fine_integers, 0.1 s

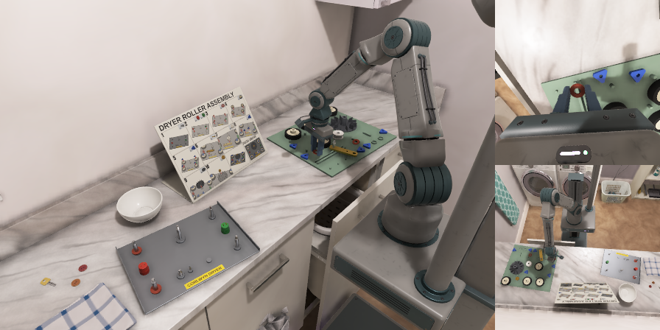R 494 -150 74, 0 -1 -100, 97 -26 0, 28. Base. Camera -138 802 821, 60 -55 -59, -70 -72 -4
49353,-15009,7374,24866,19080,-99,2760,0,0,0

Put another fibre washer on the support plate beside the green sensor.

50016,-10031,8466,24863,19117,-126,51,3,0,1
